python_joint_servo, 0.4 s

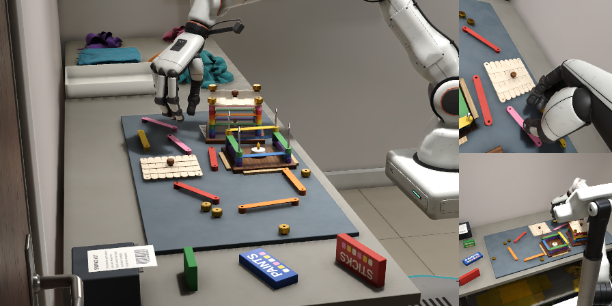R joints 21 31 73 14 71 -88, 728 -136 117, -5 0 -100, 83 56 -4, 27, tips 21 42 177, 34 91 179, 9 91 178, -14 57 94, -30 55 84. Torso joints 374. Base. Camera 981 1706 711, -18 -92 -36, -98 20 0
arm.servo_j([0.374, 0.543, 1.278, 0.251, 1.231, -1.534])
arm.gripper.move(0.027)
arm.move_thumb(0.021, 0.042, 0.177)
arm.move_index(0.034, 0.091, 0.179)
arm.move_middle(0.009, 0.091, 0.178)
arm.move_ring(-0.014, 0.057, 0.094)
arm.move_little(-0.030, 0.055, 0.084)
torso.move(0.374)
base.move(0.000, 0.000, 0.000)

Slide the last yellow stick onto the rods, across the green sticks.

arm.servo_j([0.308, 0.658, 1.211, 0.172, 0.861, -0.918])
arm.move_little(-0.031, 0.056, 0.084)
